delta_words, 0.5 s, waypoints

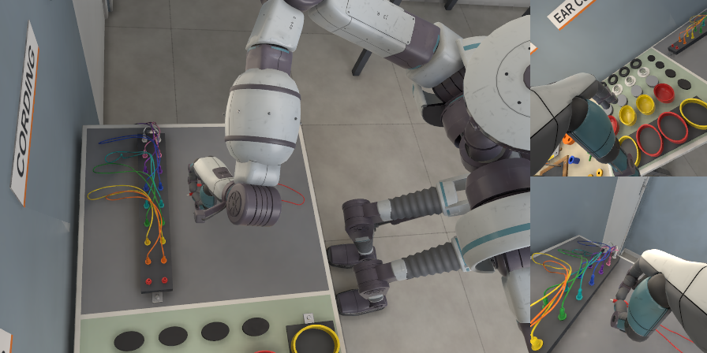R 27 1012 468, -25 97 1, -27 -8 96, 0, tips 25 47 133, 28 68 136, 9 54 81. L 377 815 -38, 0 100 0, 99 0 11, 119, tips 21 14 152, 30 -130 154, 6 -130 154. Base. Camera 1068, 17 87 46, 98 -19 0

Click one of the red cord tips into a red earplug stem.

R left 29 up 27 near 66 tipaway 14 ccw 34 tipright 24t501506497i501494497m500502497 L right 0 B500500500
